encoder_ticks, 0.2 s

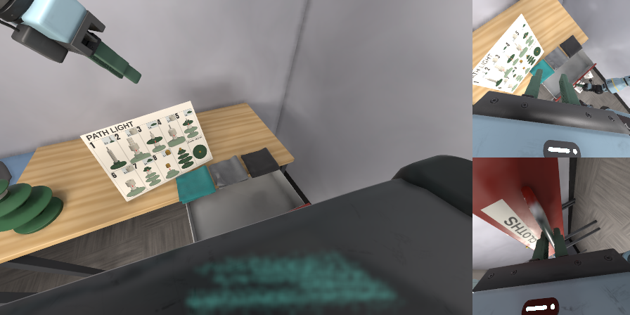R joints 23 47 -99 89 -104 -50 64, 233 -166 703, 72 64 -27, -32 -3 -95, 12. L joints 108 33 -58 104 -89 93 26, 456 83 1318, 39 -41 -83, -73 -68 0, 35. Torso joints 510. Base. Head -17 49. Camera 98 -22 1433, 63 -19 -75, -29 -96 0
2315,2586,925,3055,860,1481,2771,12,3278,2418,1392,3231,1035,3109,2348,35,510,0,0,2048,1853,2602

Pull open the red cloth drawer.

2301,2597,920,3065,857,1474,2760,0,3279,2418,1392,3234,1036,3110,2351,35,510,0,0,2048,1854,2600
